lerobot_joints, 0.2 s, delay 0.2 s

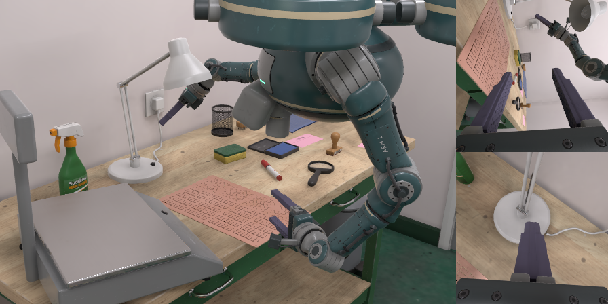R joints 0 50 24 54 -108 47 -43, 344 -580 1017, 66 -14 -74, -19 -98 2, 0. L joints -36 -2 -12 72 107 -68 122, 79 -78 978, 31 -95 0, 1 0 100, 60. Torso joints 756. Camera 322 1207 1648, -9 -92 -38, -100 9 3
{"right_j1.pos": -0.2, "right_j2.pos": 50.2, "right_j3.pos": 23.7, "right_j4.pos": 54.2, "right_j5.pos": -107.9, "right_j6.pos": 47.2, "right_j7.pos": -43.0, "right_grip.pos": 0, "left_j1.pos": -35.8, "left_j2.pos": -2.4, "left_j3.pos": -11.6, "left_j4.pos": 72.2, "left_j5.pos": 106.6, "left_j6.pos": -68.0, "left_j7.pos": 122.4, "left_grip.pos": 75, "t1.pos": 756.2}

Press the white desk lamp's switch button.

{"right_j1.pos": -0.9, "right_j2.pos": 50.5, "right_j3.pos": 24.2, "right_j4.pos": 55.5, "right_j5.pos": -108.2, "right_j6.pos": 47.7, "right_j7.pos": -41.9, "right_grip.pos": 0, "left_j1.pos": -36.5, "left_j2.pos": -2.0, "left_j3.pos": -12.0, "left_j4.pos": 73.9, "left_j5.pos": 106.7, "left_j6.pos": -67.4, "left_j7.pos": 123.2, "left_grip.pos": 75, "t1.pos": 714.0}
